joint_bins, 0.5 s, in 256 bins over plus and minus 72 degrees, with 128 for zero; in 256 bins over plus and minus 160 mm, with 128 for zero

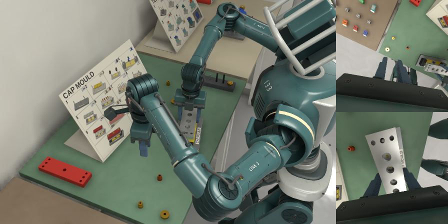R joints 104 10 -106 102 -79 74 -16, 378 24 107, 0 0 -100, -97 -25 0, 56. L joints 132 72 -105 104 109 -111 48, 380 380 302, 0 0 -100, 25 -97 0, 25. Torso joints 399. Base. Camera 61 967 1046, 29 -68 -68, -92 -40 1

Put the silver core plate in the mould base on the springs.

122 126 123 127 121 123 130 106 128 128 128 128 128 128 128 59 128 128 128 128
